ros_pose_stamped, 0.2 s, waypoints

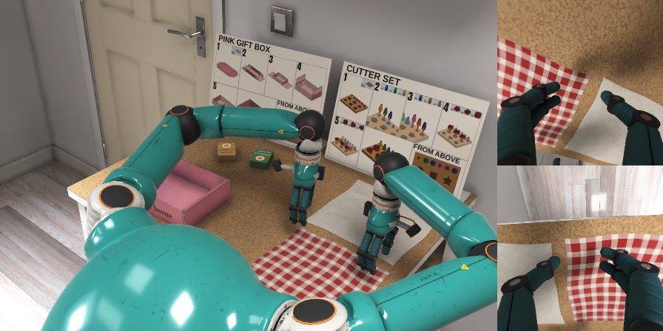R 524 -120 53, 0 0 -100, -100 1 0, 59, tips 0 -39 146, 12 38 147, -12 37 147. L 539 95 72, -1 0 -100, 94 34 0, 61, tips 0 40 146, 12 -38 147, -12 -38 147. Base. Camera -402 -522 897, 65 55 -53, 65 -76 0
right_pose: {position: {x: 0.5236, y: -0.1203, z: 0.0531}, orientation: {x: 0.704, y: -0.710, z: 0.001, w: 0.001}}
right_gripper: {position: 0.0592}
right_thumb: {thumb_x: 0.0000, thumb_y: -0.0389, thumb_z: 0.1459}
right_index: {index_x: 0.0115, index_y: 0.0378, index_z: 0.1466}
right_middle: {middle_x: -0.0115, middle_y: 0.0371, middle_z: 0.1466}
left_pose: {position: {x: 0.5394, y: 0.0954, z: 0.0721}, orientation: {x: -0.576, y: -0.817, z: 0.000, w: 0.004}}
left_gripper: {position: 0.0606}
left_thumb: {thumb_x: 0.0000, thumb_y: 0.0401, thumb_z: 0.1458}
left_index: {index_x: 0.0115, index_y: -0.0376, index_z: 0.1466}
left_middle: {middle_x: -0.0115, middle_y: -0.0376, middle_z: 0.1466}
base: {forward: 0.0000, left: 0.0000, turn_left: 0.000}

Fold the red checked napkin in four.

right_pose: {position: {x: 0.5227, y: -0.1185, z: 0.0441}, orientation: {x: 0.704, y: -0.710, z: 0.000, w: 0.000}}
right_gripper: {position: 0.0500}
right_thumb: {thumb_x: 0.0000, thumb_y: -0.0346, thumb_z: 0.1459}
right_index: {index_x: 0.0115, index_y: 0.0328, index_z: 0.1466}
right_middle: {middle_x: -0.0115, middle_y: 0.0321, middle_z: 0.1466}
left_pose: {position: {x: 0.5337, y: 0.0934, z: 0.0641}, orientation: {x: -0.618, y: -0.786, z: 0.000, w: 0.003}}
left_gripper: {position: 0.0519}
left_thumb: {thumb_x: 0.0000, thumb_y: 0.0351, thumb_z: 0.1458}
left_index: {index_x: 0.0115, index_y: -0.0326, index_z: 0.1466}
left_middle: {middle_x: -0.0115, middle_y: -0.0326, middle_z: 0.1466}
base: {forward: 0.0000, left: 0.0002, turn_left: 0.000}
